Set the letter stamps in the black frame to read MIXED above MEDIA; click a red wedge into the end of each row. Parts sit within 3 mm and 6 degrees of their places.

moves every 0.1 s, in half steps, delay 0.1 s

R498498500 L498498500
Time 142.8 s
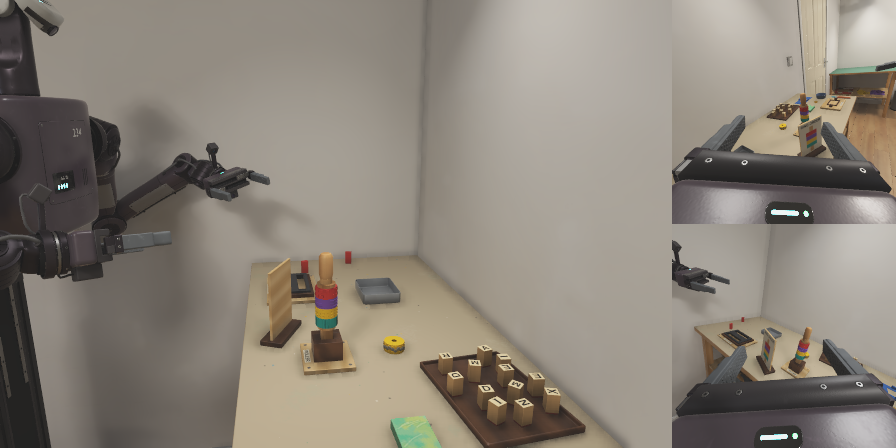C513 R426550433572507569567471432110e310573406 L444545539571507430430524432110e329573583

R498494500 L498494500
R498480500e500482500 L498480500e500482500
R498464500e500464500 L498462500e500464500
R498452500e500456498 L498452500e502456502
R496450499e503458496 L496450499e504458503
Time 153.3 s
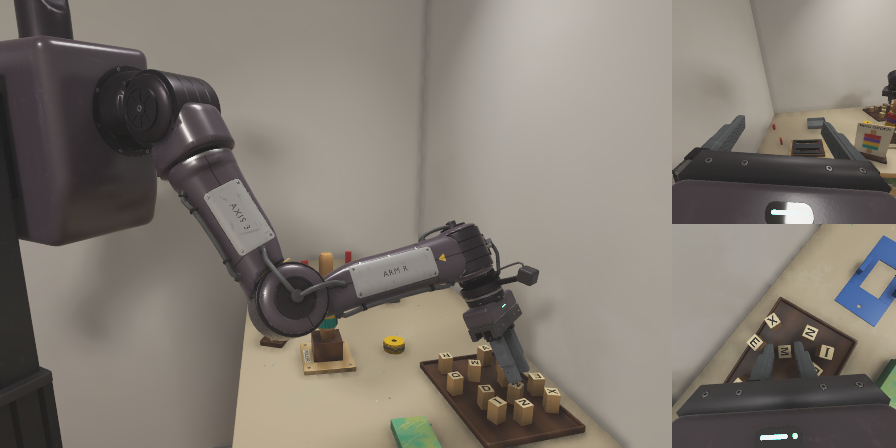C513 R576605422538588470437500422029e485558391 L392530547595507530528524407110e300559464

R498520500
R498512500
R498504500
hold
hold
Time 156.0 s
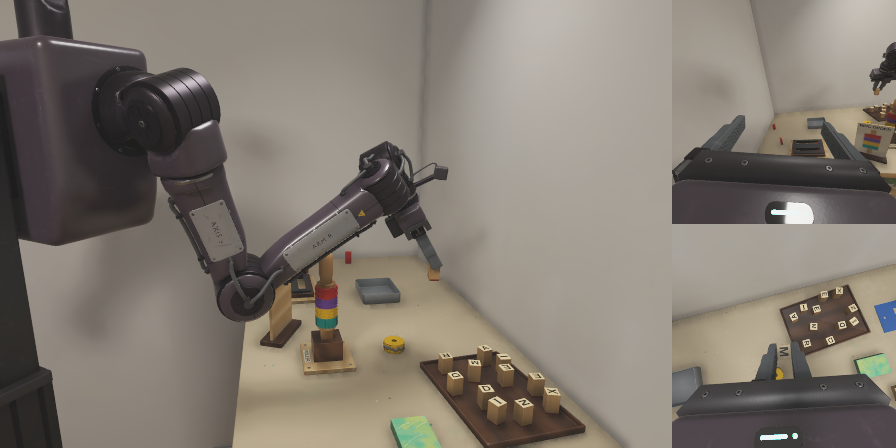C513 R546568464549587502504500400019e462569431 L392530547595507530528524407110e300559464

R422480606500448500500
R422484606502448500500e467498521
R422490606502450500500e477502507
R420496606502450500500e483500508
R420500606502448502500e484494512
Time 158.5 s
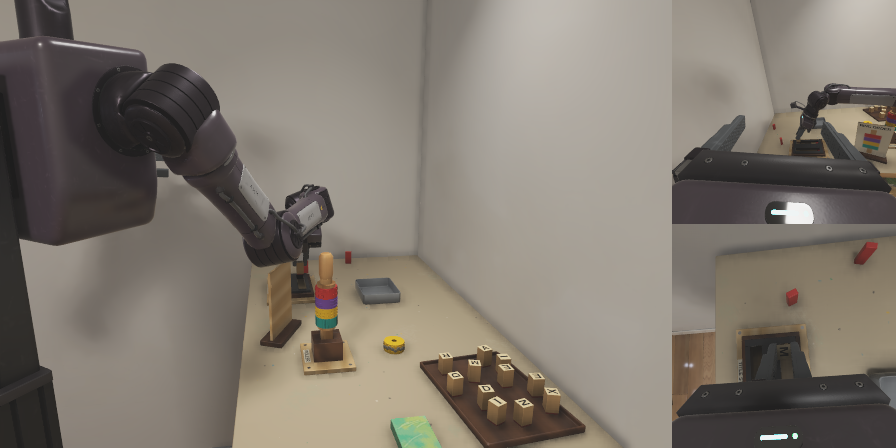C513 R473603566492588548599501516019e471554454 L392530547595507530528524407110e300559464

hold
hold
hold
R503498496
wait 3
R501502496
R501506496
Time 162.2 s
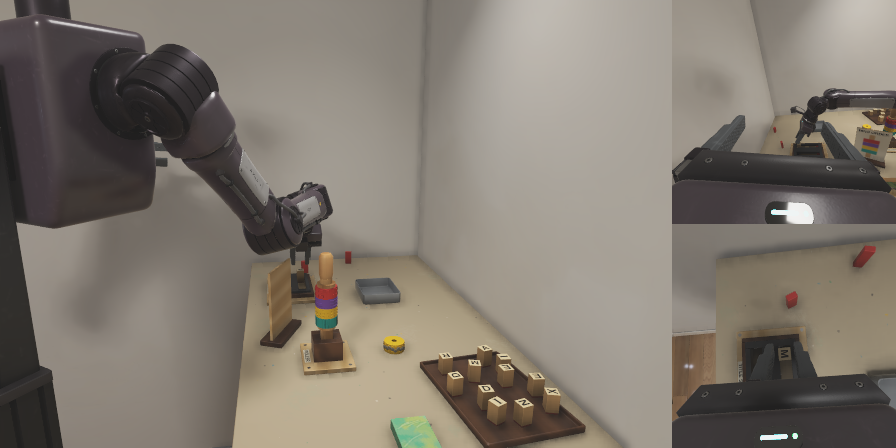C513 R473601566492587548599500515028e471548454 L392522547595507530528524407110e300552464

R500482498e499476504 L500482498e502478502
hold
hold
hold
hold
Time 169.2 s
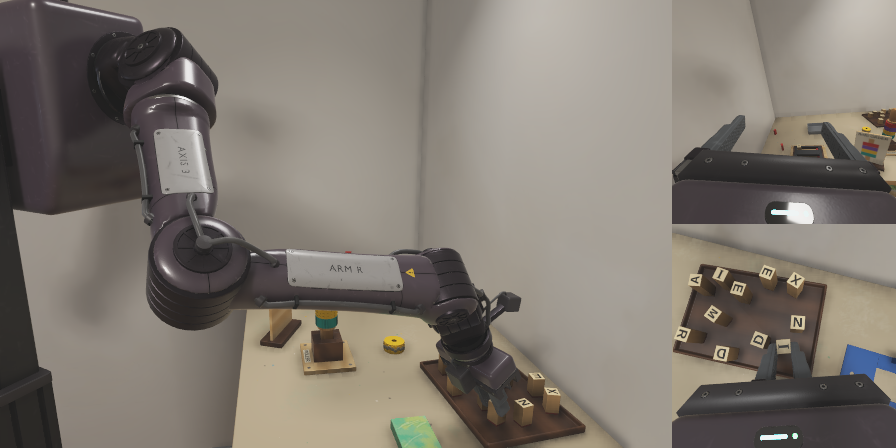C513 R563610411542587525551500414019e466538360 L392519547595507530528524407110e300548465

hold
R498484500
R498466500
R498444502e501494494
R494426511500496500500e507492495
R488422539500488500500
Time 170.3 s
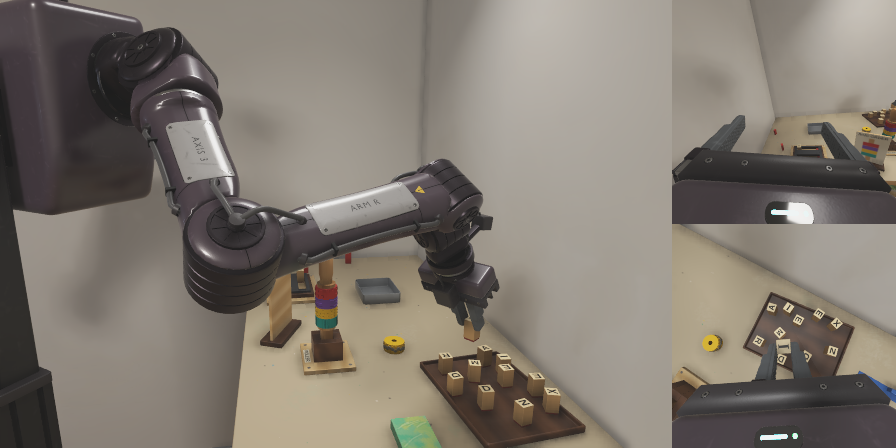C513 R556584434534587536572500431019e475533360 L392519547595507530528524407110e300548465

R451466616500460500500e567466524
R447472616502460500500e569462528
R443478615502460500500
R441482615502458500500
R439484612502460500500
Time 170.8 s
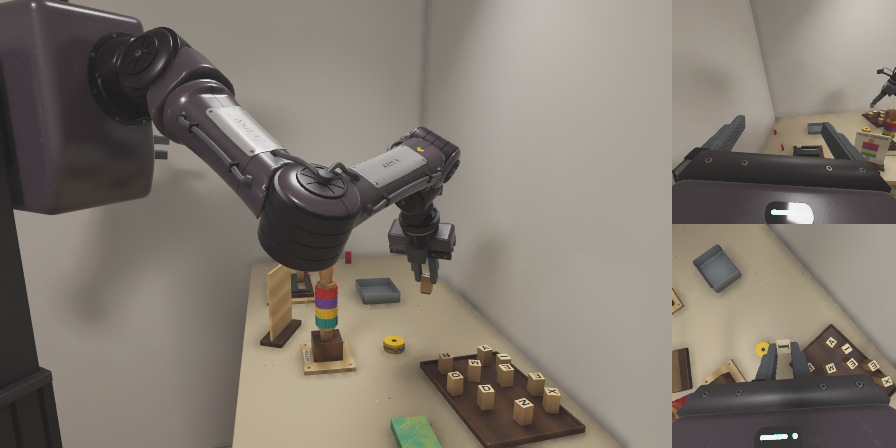C513 R542577467518587545593500463019e494525369 L392519547595507531528524407110e300548464

R438486608502462500500e557476567
R439490602502464500500e543494577
R441492597502464500500e528514585
R435496598502464500500e523516592
R428500603502464500500e520512600
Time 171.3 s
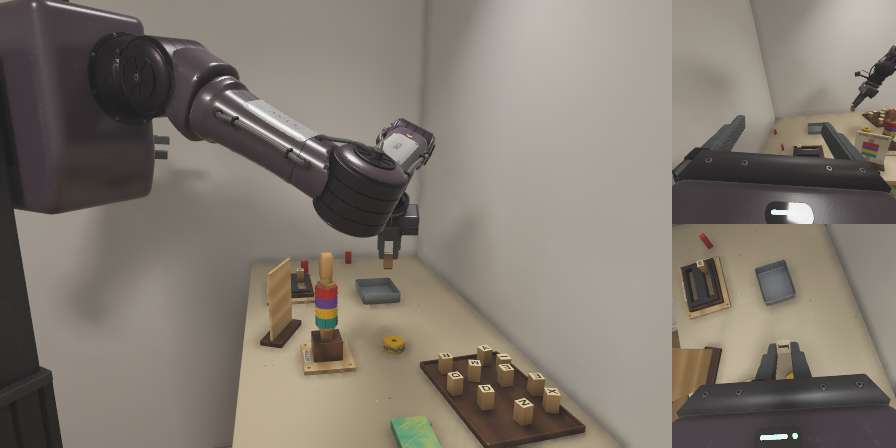C513 R526574495501587549600500498019e507521388 L392519547595507531528524407110e300548464

R426500604502472500500e509516604
R424502602500484500500
R423508600500494500500
R419512597
R417516595
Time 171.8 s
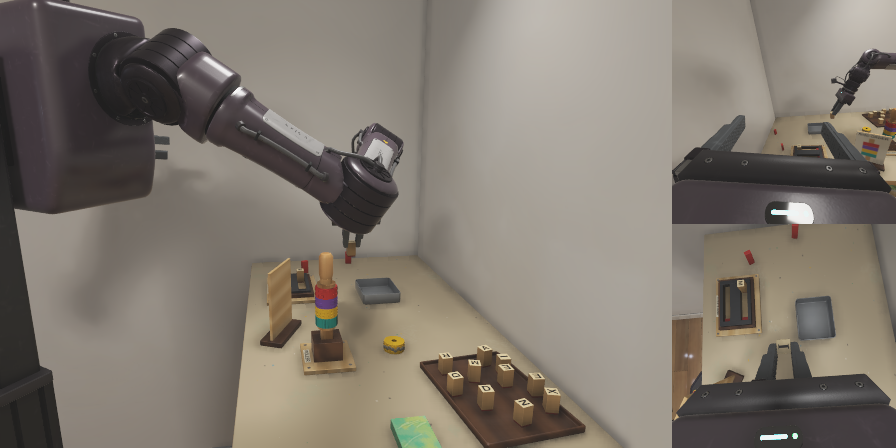C513 R506577524492587548599501516019e508527415 L392519547595507531528524407110e300548464

R418520591
R419526587
R417534583
R420544575e446518569
R426554564e445518559
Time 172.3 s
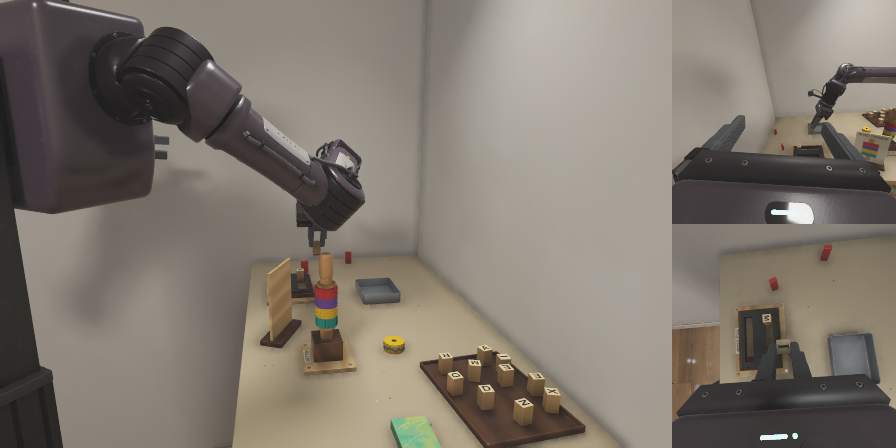C513 R484585549492587548599501516019e498532440 L392519547595507531528524407110e300548464

R445558545
R471558522
R491550507502500500500
R500538498
R503524496
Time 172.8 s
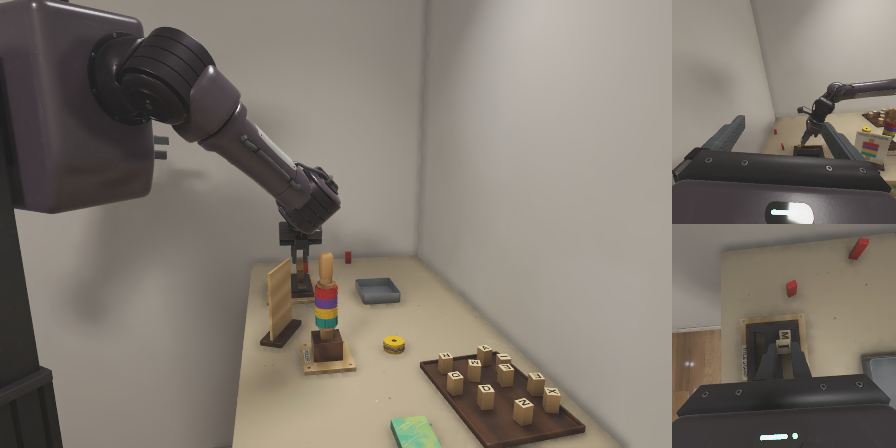C513 R473599559492587548599500516019e488536449 L392519547595507530528524407110e300548464

R501516496
R501508496
hold
hold
hold
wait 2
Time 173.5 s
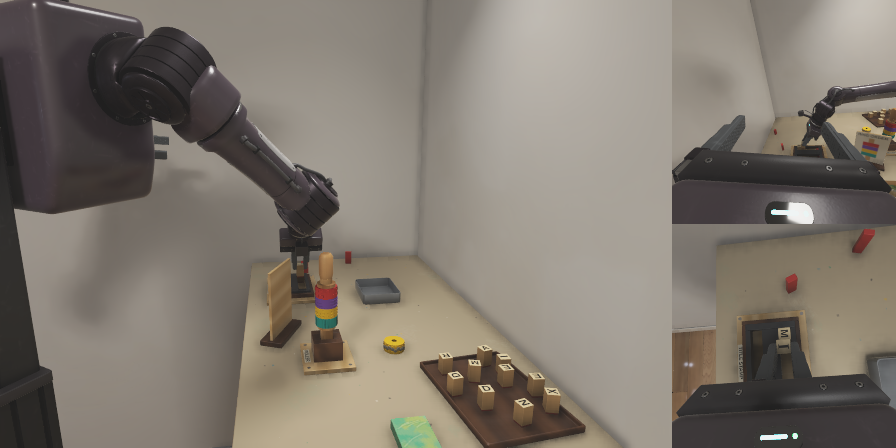C513 R473603558492587548599500516019e487537449 L392519547595507530528524407110e300548464

R503500496
hold
R503498496
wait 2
R500498498
R500502500
R500508500
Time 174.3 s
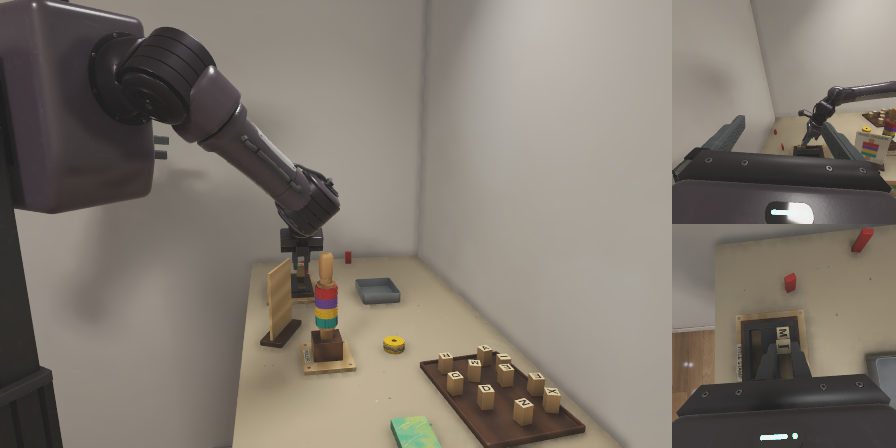C513 R474603558492587548599500516019e488537448 L392519547595507530528524407110e300548464

R500510500
R500508498
R498508498
R498510498
R500508498
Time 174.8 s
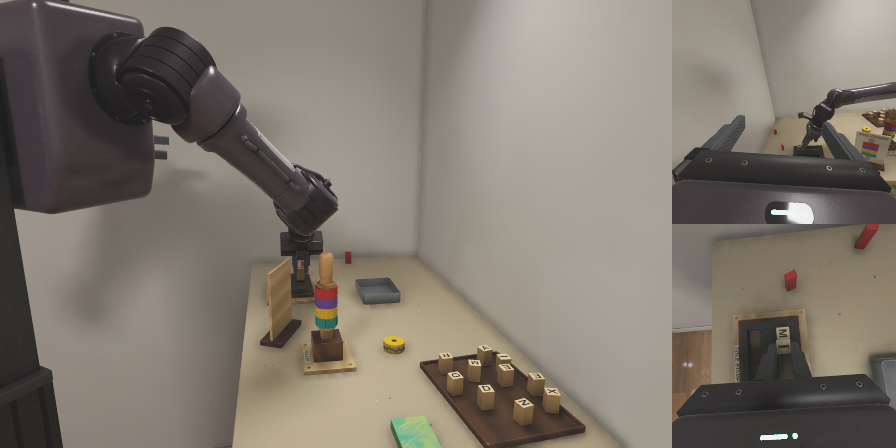C513 R474606559492587548599500516019e487537449 L392519547595507530528524407110e300548464

R500508498
R500508500
R500508502
R500504502
R500502502
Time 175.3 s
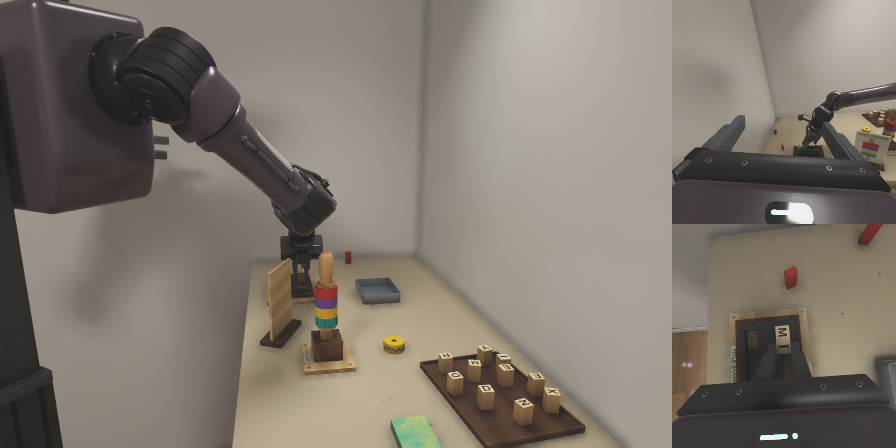C513 R474609559492587548599500516019e486537450 L392519547595507530528524407110e300548464

R500500500
hold
hold
R500500498500500500510
hold
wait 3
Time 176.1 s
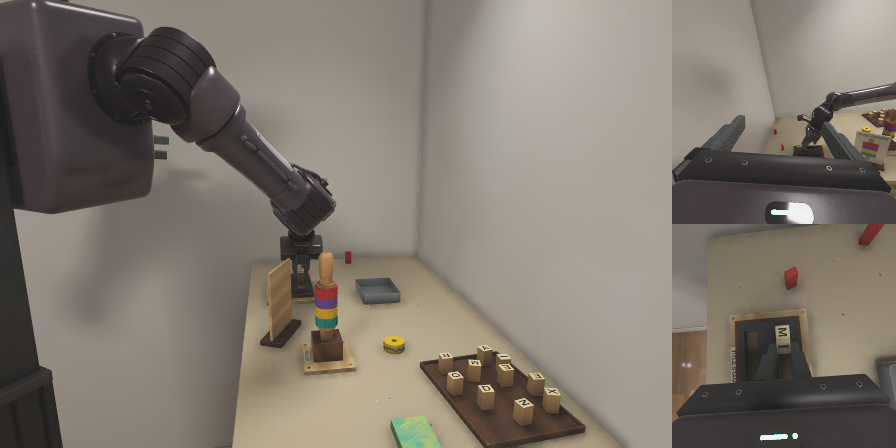C513 R473609560492587548599500516023e485537451 L392519547595507530528524407110e300548464

hold
R501494496
R501482496
R503468494
R510456489
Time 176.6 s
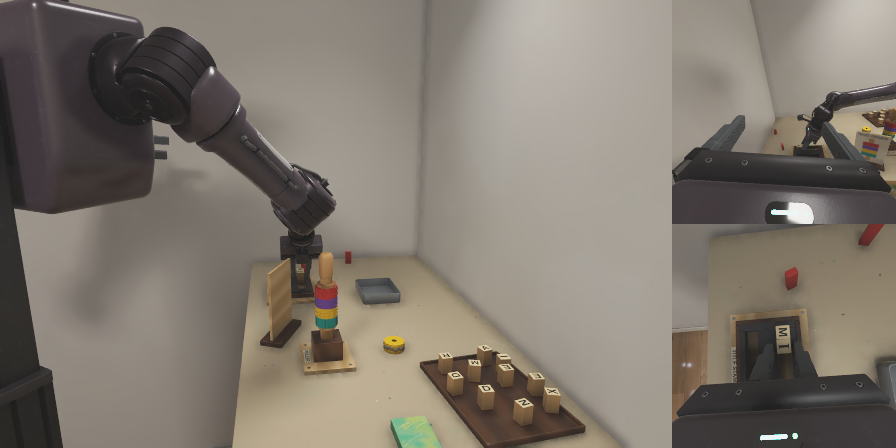C513 R473608560492587548599500516029e486537450 L392519547595507530528524407110e300548464

R520452477
R537456451502502500500e533504454
R557464425502504500500e540508431
R572472409502504500500
R579476404502506500500
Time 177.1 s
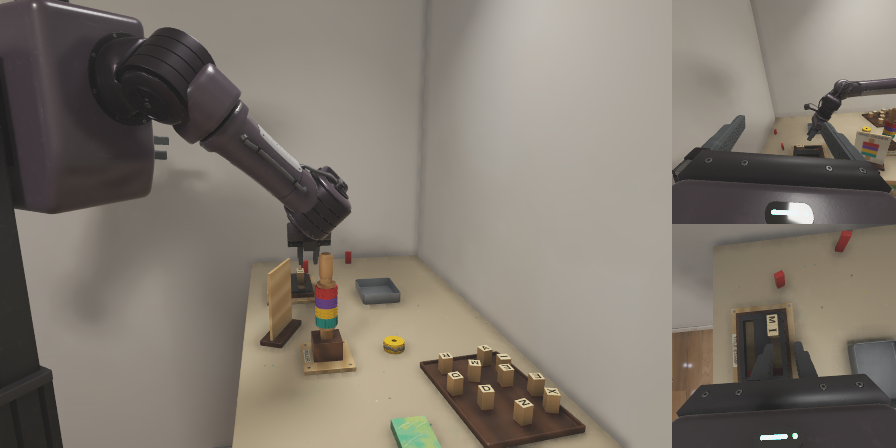C513 R481596550493587549599500514029e494537439 L392519547595507530528524407110e300548464

R579480402502506500500
R577484402502506502500
R577488402502506502500
R577488402504506501500e526466403
R579490402504506501500e520458404
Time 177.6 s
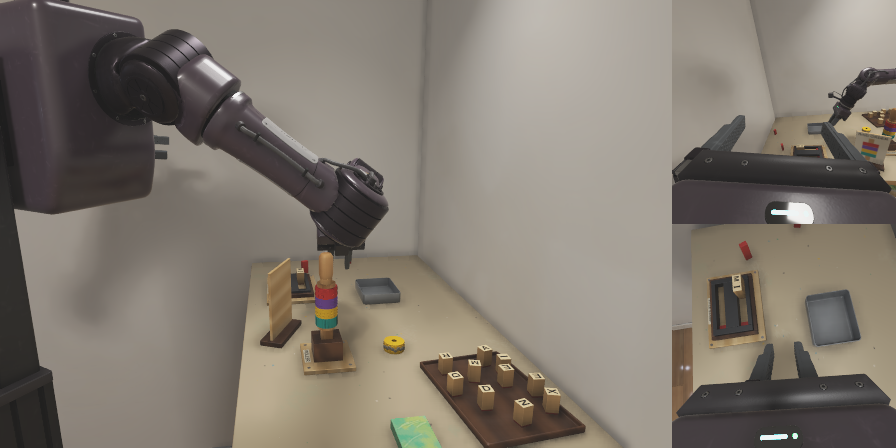C513 R503591523496586551600500508029e506531412 L392519547595507530528524407110e300548464

R579492402502506500500
R579492402502506500500
R577494402502508500500
R577496402504508499500
R577496402504506499500
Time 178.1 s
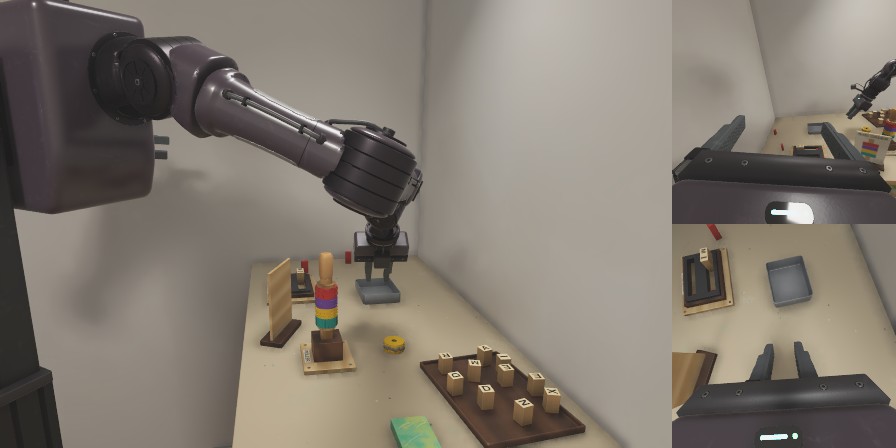C513 R525589496499584554600500502029e511514387 L392519547595507530528524407110e300547464

R575496404502506500500
R574496408502506500500e514360514
R574496406502506498500e507390523
R579496402504506499500
R577498400504506499500
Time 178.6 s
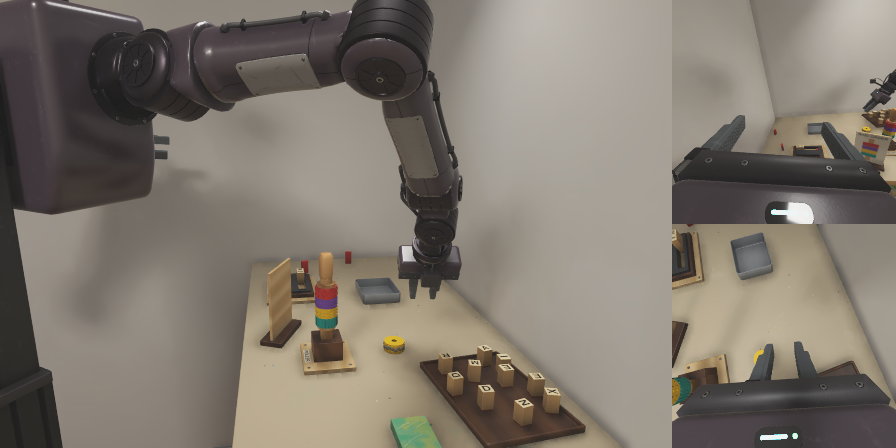C513 R546589470502583556600500496029e514479384 L392519547595507530528524407110e300548464

R577500398502508498500
R577504402502508500500
R577506404504506501500
R577510404504506499500
R577512404502506498500
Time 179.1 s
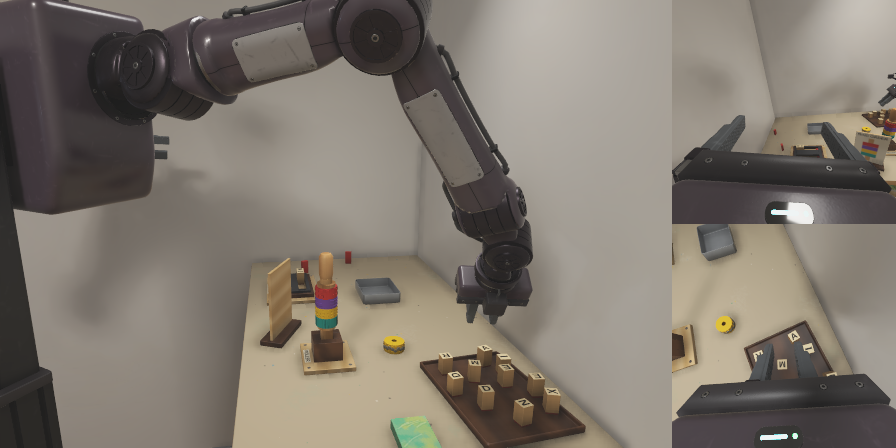C513 R568590443505581558599501490029e514475383 L392519547595507530528524407110e300548464

R572518407502506498500
R564524418
R545530438500504498500
R528532462
R511532483
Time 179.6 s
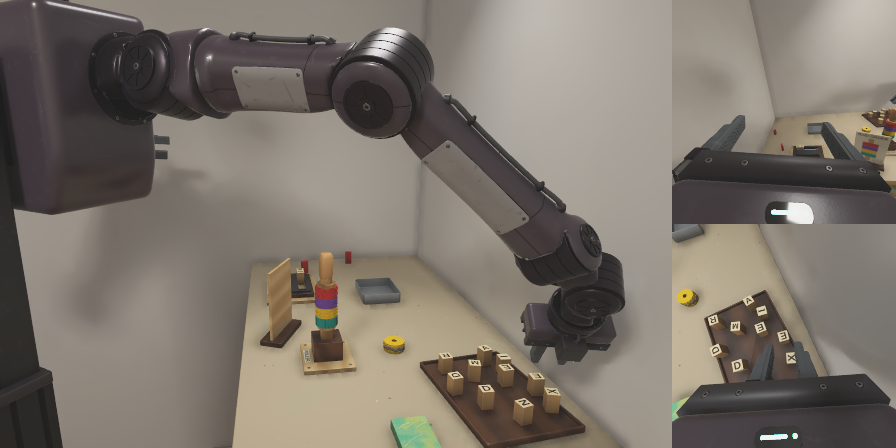C513 R586596420508580560599500486029e513493380 L392519547595507530528524407110e300548464

R500528498
R496520499500500500500
R496512499
hold
R496500499
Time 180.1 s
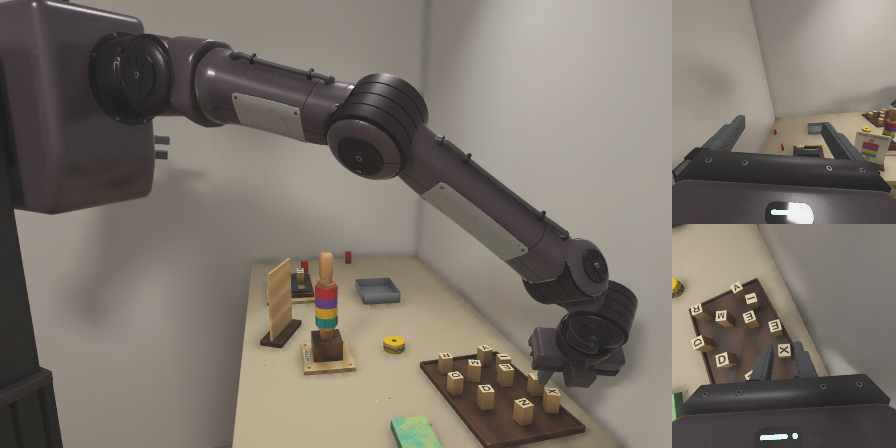C513 R588603418509580560599500485029e512503381 L392519547595507530528524407110e300547464

hold
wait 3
R496496499
R494494499
hold
hold
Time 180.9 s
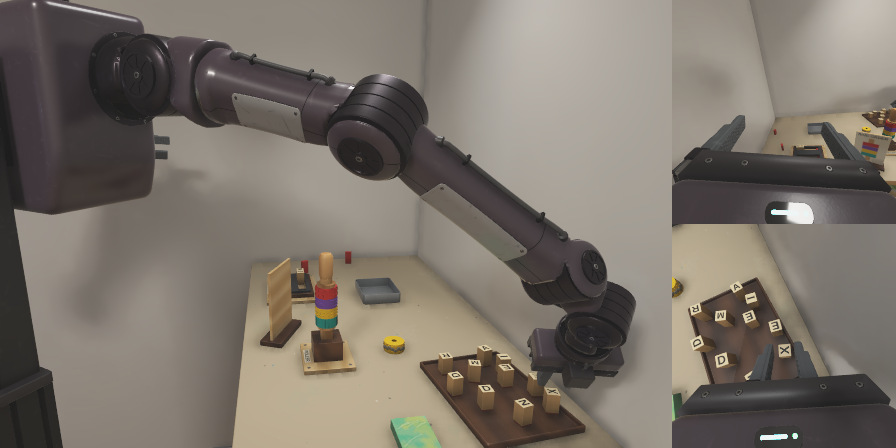C513 R588603418509580560599500485029e512503381 L392519547595507530528524407110e300548464

hold
R496506499
R496514497
R496520497
R496522499
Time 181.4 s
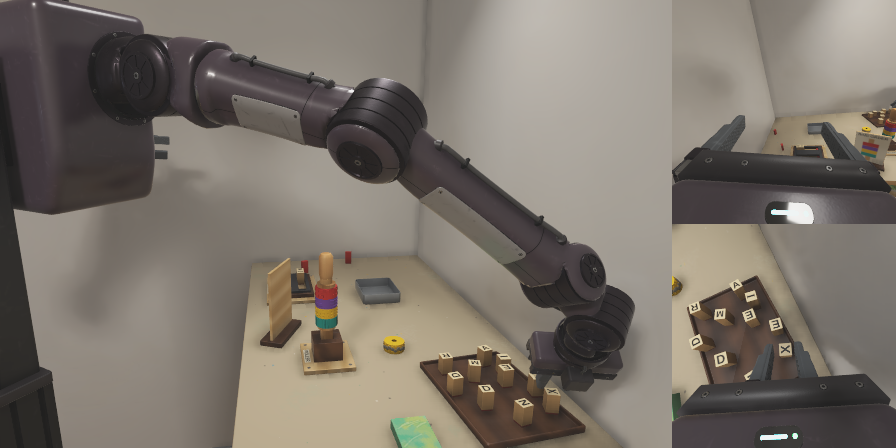C513 R587605418509580560599500485029e512505382 L392519547595507530528524407110e300548464

R496520499
R496512499
R498504500
R496500499
hold
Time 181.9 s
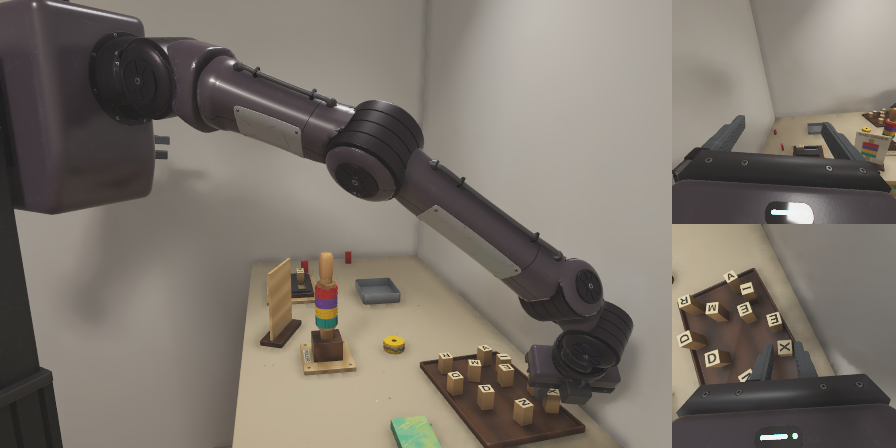C513 R587610418509580560599500485029e511510385 L392519547595507530528524407110e300548464

R496496499500500500471
hold
hold
hold
hold
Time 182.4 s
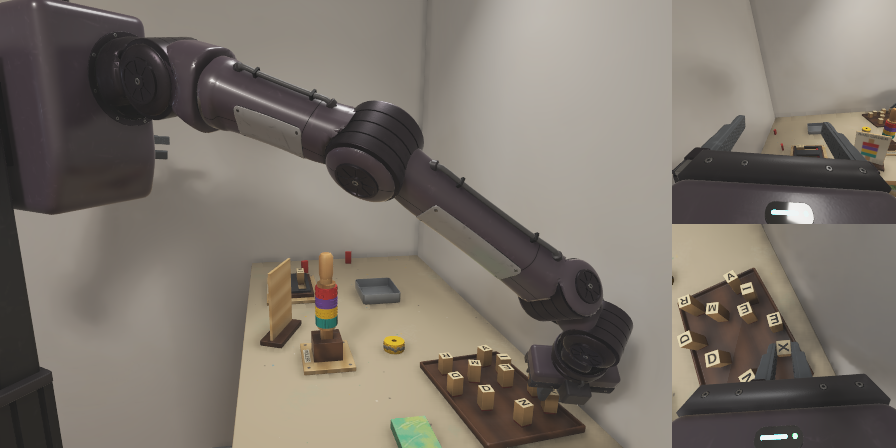C513 R587610418509580560599500485020e511510385 L392519547595507530528524407110e300548464

hold
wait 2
R498484498
R498468498
R496450499
R495440507
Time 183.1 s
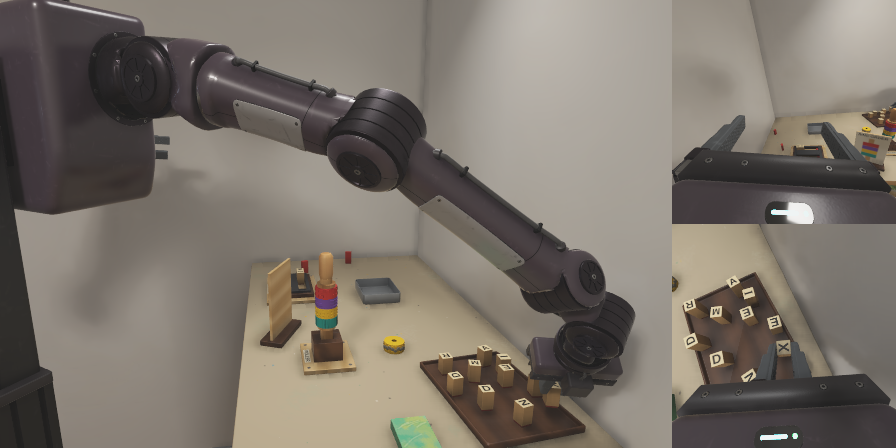C513 R587606418509580560599500485019e512506383 L392519547595507530528524407110e300548464

R491444533
R487456561500498500500
R483466590500496500500
R476470610500494500500
R467474616500494500500
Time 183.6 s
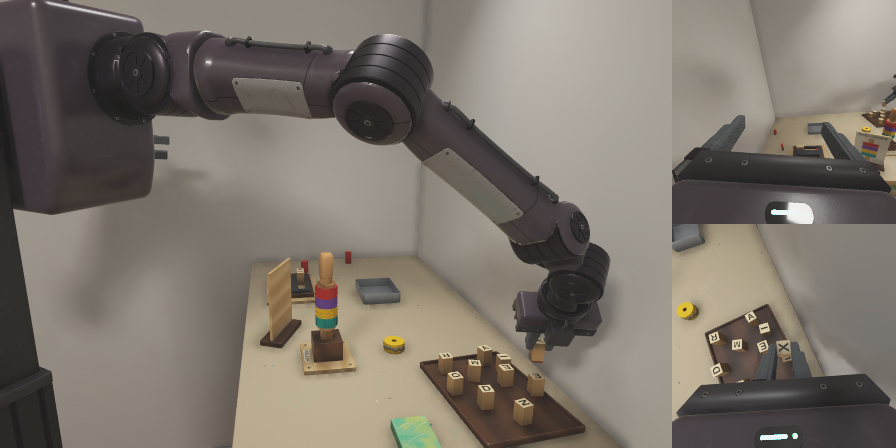C513 R585594434508580560599500487019e513493381 L392519547595507531528524407110e300548464

R461478616500494500500
R455482615500494500500
R451484614500494500500
R445486611500494500500
R441488611500494500500
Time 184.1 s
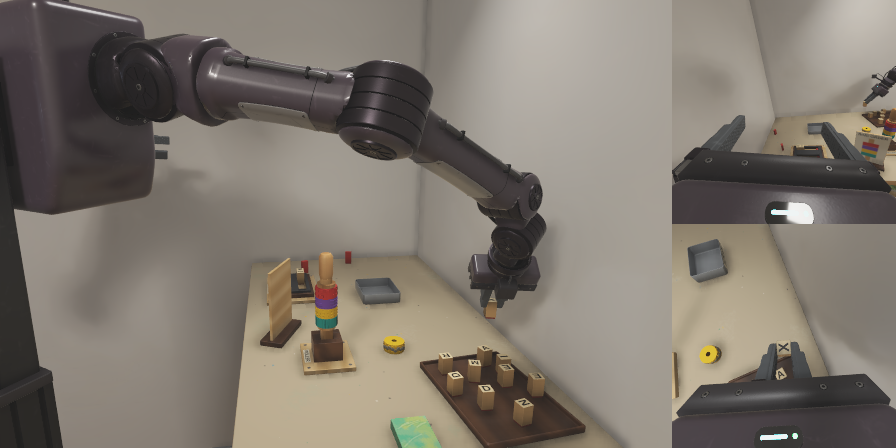C513 R574589466504580560600500493019e514498384 L392519547595507530528524407110e300548464

R436490606502494500500
R432490605502494500500
R428492603500494498500
R423492598500494498500
R419494595500494500500
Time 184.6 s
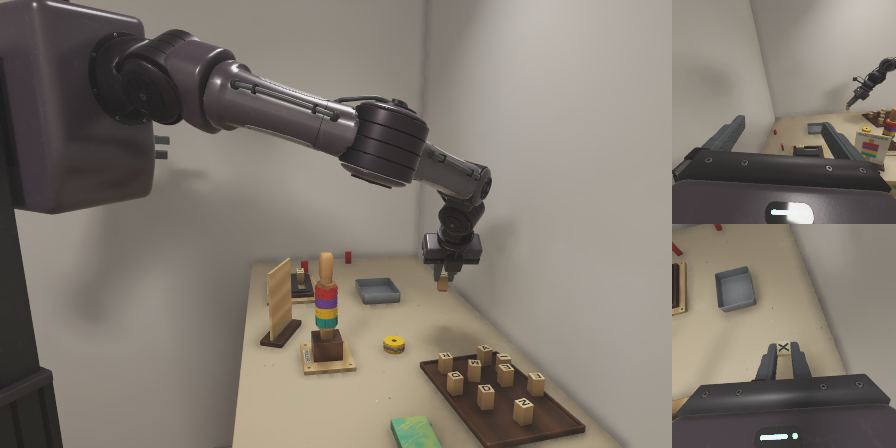C513 R557587496501580560600500499019e515508394 L392519547595507530528524407110e300548464

R416494593500494500500
R410496588500492500500
R409498586500494500500e488540557
R405498581502494500500e485540559
R402500577502494500500
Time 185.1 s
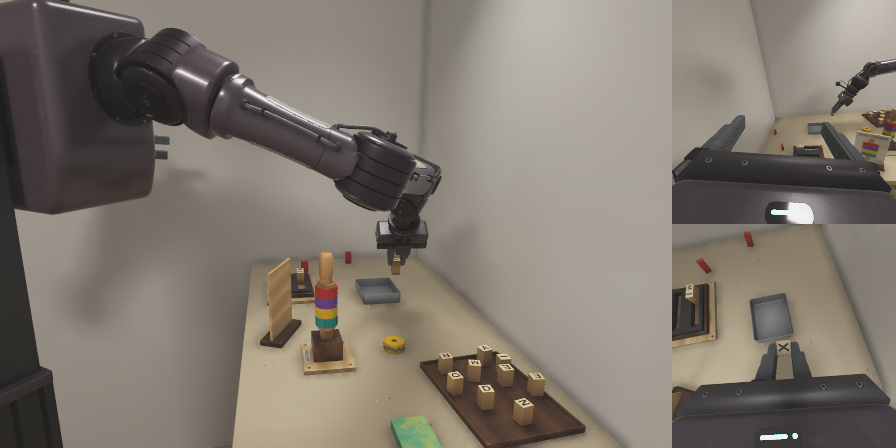C513 R533587522497580560600500505019e513518408 L392519547595507531528524407110e300548464

R399500572500494500500
R393502567500494500500
R392504563500494500500
R390508559500494500500
R389510555500494500500
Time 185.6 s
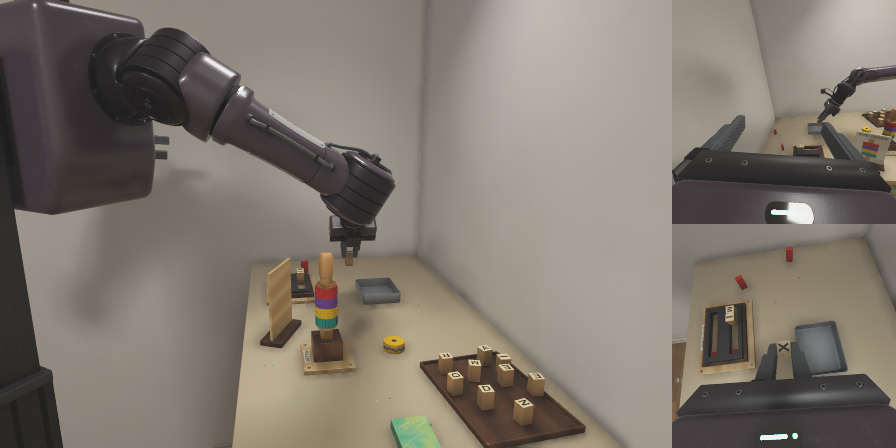C513 R505588541494580560599500511019e508526423 L392519547595507530528524407110e300548464

R388516548500494500500
R395520539502494500500
R409526527
R437532515e468524524
R467536505e474520514
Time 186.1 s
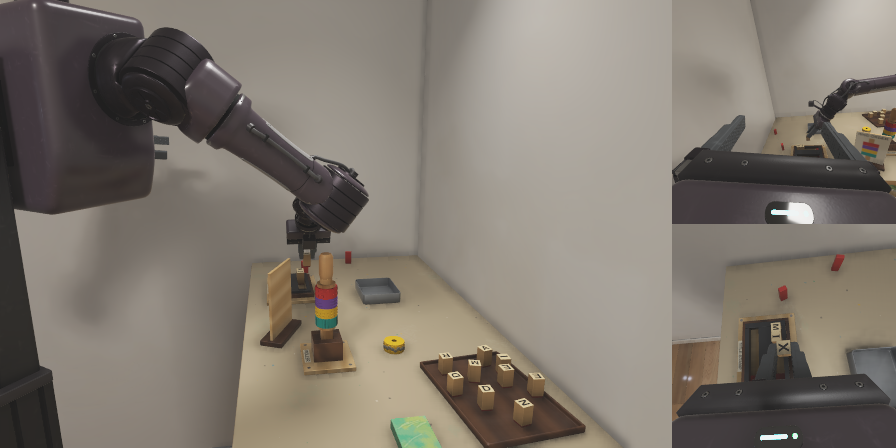C513 R477594553491580560599500515019e499533436 L392519547595507530528524407110e300548464

R488534500e483514508
R498530498
R503522496
R500510498
R500504498
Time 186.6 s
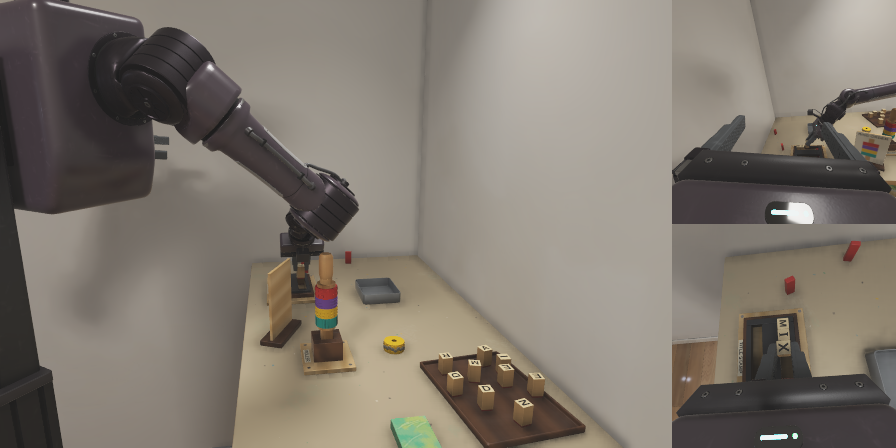C513 R474602554491580560599500515019e495536438 L392519547595507530528524407110e300548464

hold
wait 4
R503498496
hold
hold
hold
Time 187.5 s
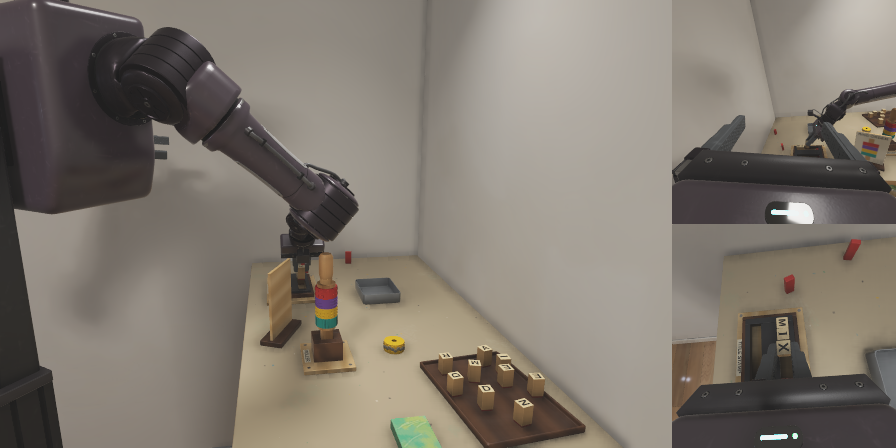C513 R475603554491580560599500515019e495536438 L392519547595507530528524407110e300548464

R500502498
R500506500
R500508500500498500500
R500508500
R500508500500500500500
R500510500
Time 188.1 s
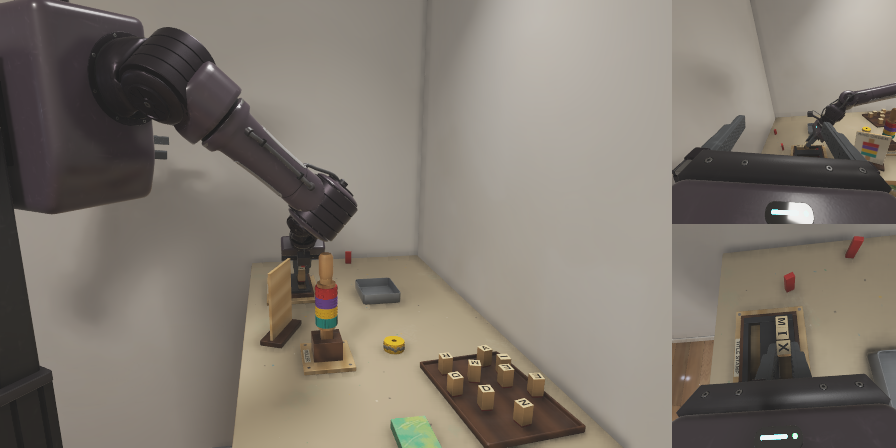C513 R475605554490580559599500516019e495537438 L392519547595507530528524407110e300548464

R500510498
R500508498
R500508498
R500508500
R500506502
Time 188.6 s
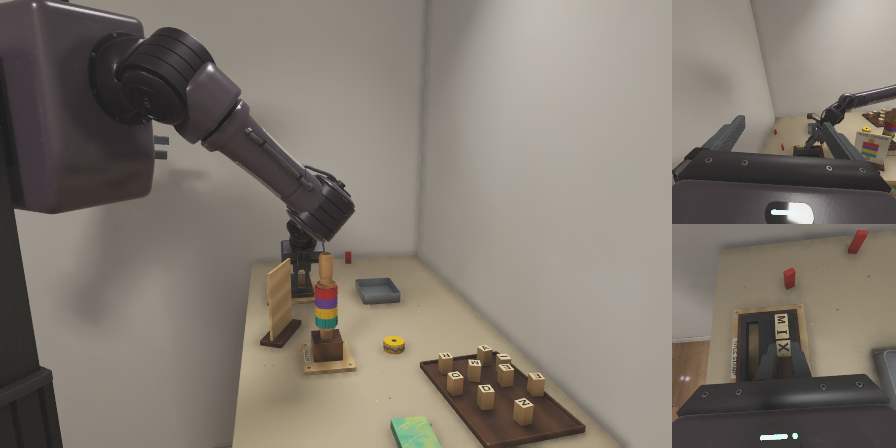C513 R475608555491580559599500516019e494537439 L392519547595507530528524407110e300548464

R500504502
R500502502
hold
hold
R500502498500500500510
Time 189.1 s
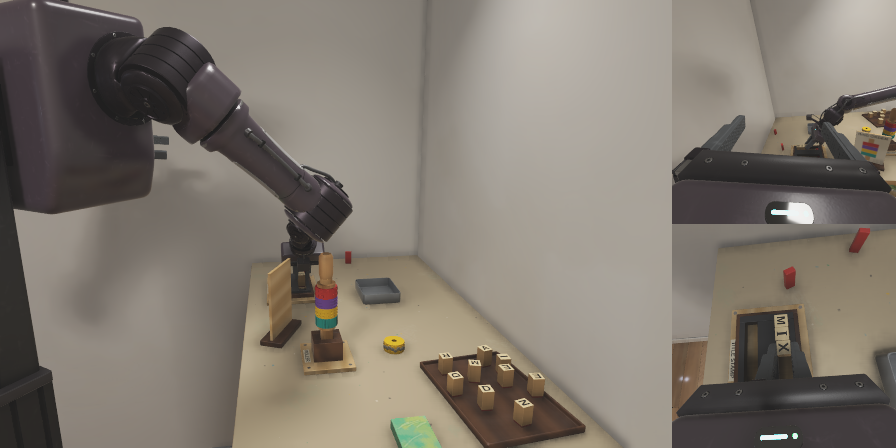C513 R475609555491580559599500516019e493537440 L392519547595507530528524407110e300548464

R500502498500500500508
hold
hold
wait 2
R501494496
R501484496
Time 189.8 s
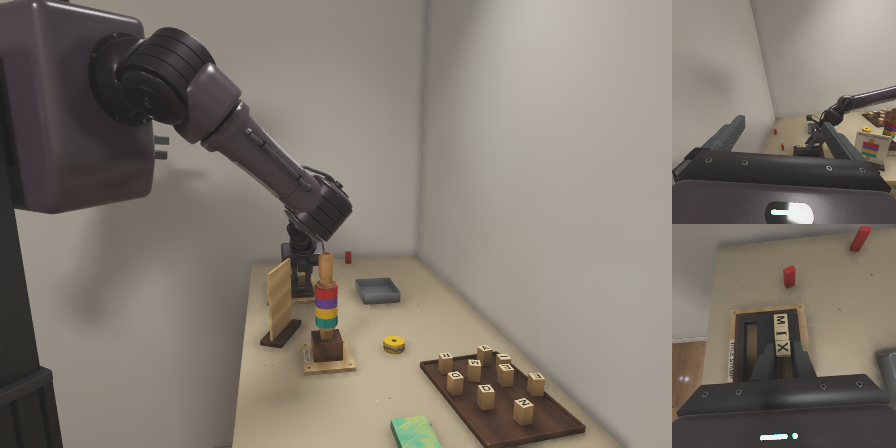C513 R475609556491580559599500516027e493538440 L392519547595507530528524407110e300548464

R501470496
R507450491500502500500
R517434480500504500500
R537430457500512500500
R556436433498522500500
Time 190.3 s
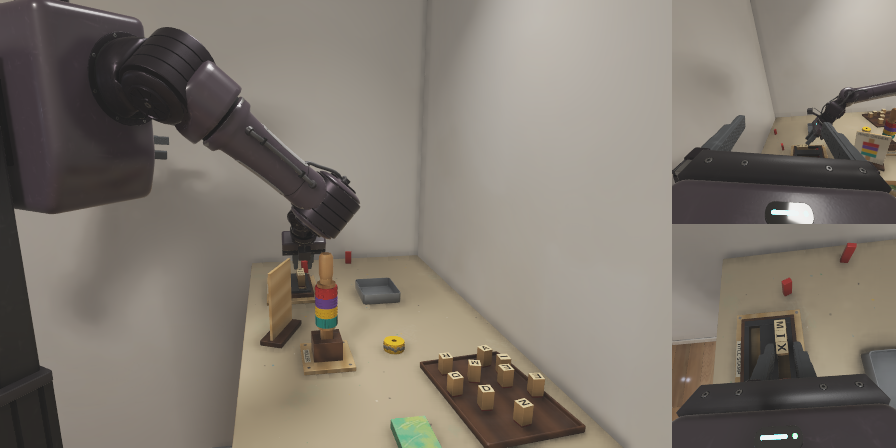C513 R476599554492580560599500514027e497535437 L392519547595507530528524407110e300548464

R571446415496530499500
R578454406496536501500e534482422
R581462403496538501500e530478419
R581470403496538501500e527470423
R583476403496538501500
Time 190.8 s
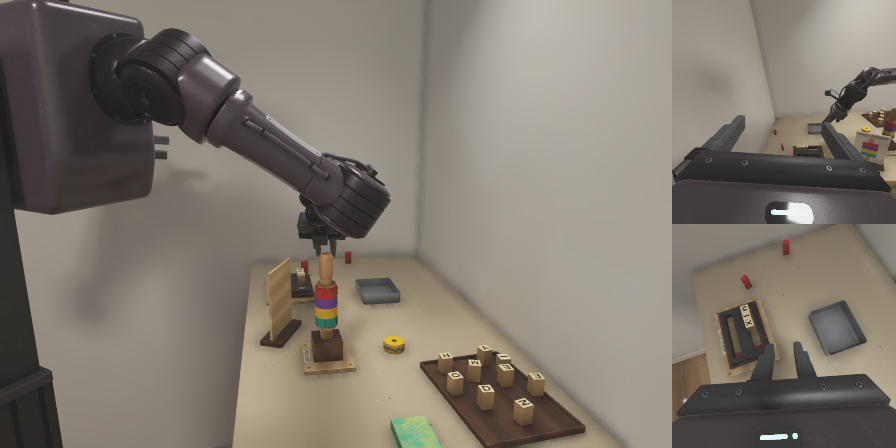C513 R495585531508581557599500485027e507529416 L392519547595507530528524407110e300548464

R585482401496538501500
R585486399496538501500
R585488399496538501500
R585490399498538502500
R583494399498538502500
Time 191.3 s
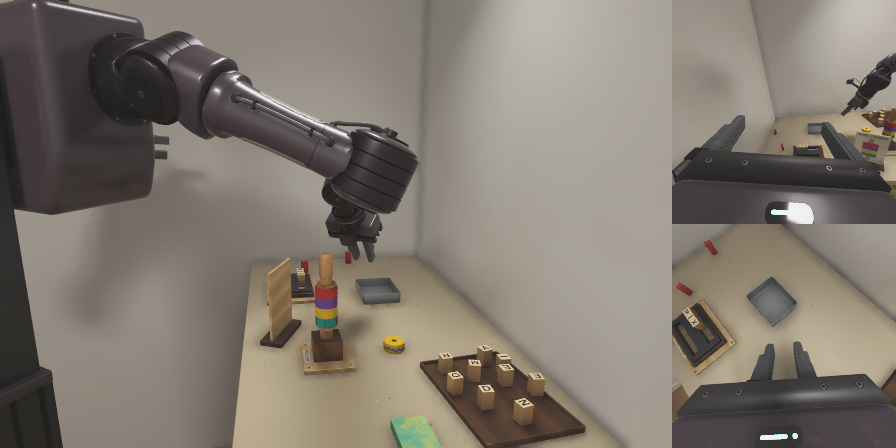C513 R518580504527584548587500451027e513515395 L392519547595507530528524407110e300548464

R583498399496538501500
R583500401496538501500
R583504401498538502500
R583508399498538502500
R583514399498538502500
